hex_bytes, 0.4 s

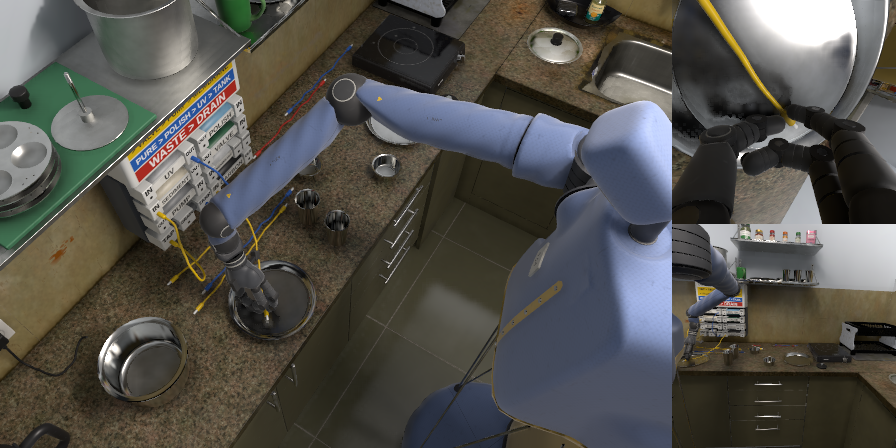R -201 1481 695, 31 89 -34, 85 -42 -33, 0, tips 0 -10 168, 15 13 175, -15 -26 119. Base. Camera 1502, 0 83 55, 100 0 0

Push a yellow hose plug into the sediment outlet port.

80A82774F81A7E482FFFF800809815800828829800800800800800800
